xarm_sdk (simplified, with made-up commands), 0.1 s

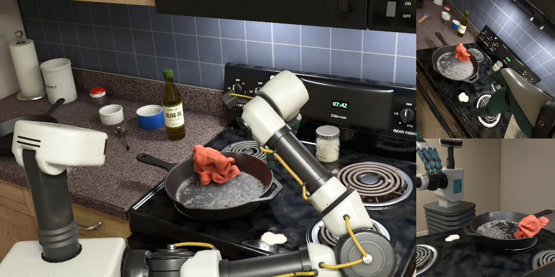R 357 -379 1206, 8 10 -99, 99 -9 7, 74, tips 15 6 126, 21 93 127, 4 96 125, -12 96 122, -28 97 106. Camera -713 -348 1801, 88 9 -46, 5 -99 -9
arm.set_servo_cartesian([356.5, -378.7, 1205.9, 175.9, -5.9, 85.1])
arm.set_gripper_position(657)
arm.move_thumb(14.9, 5.6, 126.2)
arm.move_index(21.0, 93.1, 126.7)
arm.move_middle(4.0, 96.5, 125.4)
arm.move_ring(-12.5, 95.9, 121.7)
arm.move_little(-28.2, 97.0, 106.1)

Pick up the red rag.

arm.set_servo_cartesian([407.3, -377.1, 1189.5, 172.7, -9.4, 82.5])
arm.set_gripper_position(673)
arm.move_thumb(14.9, -1.4, 124.2)
arm.move_index(21.0, 95.1, 125.7)
arm.move_middle(4.0, 95.5, 125.4)
arm.move_ring(-12.5, 95.3, 121.7)
arm.move_little(-28.2, 96.9, 106.1)
